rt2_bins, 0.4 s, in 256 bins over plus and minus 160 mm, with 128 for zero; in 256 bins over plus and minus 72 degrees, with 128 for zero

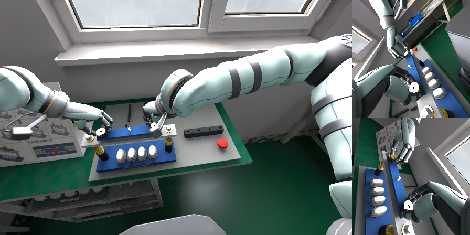R 421 4 203, -1 0 -100, 81 59 -1, 18, tips 13 24 104, 20 54 105, 5 56 106. L 422 169 203, -1 0 -100, -23 97 0, 20, tips 13 -24 104, 20 -57 105, 6 -56 105. Base. Head -9 41. Camera 150 -12 550, 64 -12 -76, -16 -99 2

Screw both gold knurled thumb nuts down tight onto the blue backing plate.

0 129 128 128 128 128 54 244 128 127 128 128 128 128 128 129 128 128 128 128 128 127 50 239 128 128 128 128 128 128 128 128 128 128 128 128 128 128
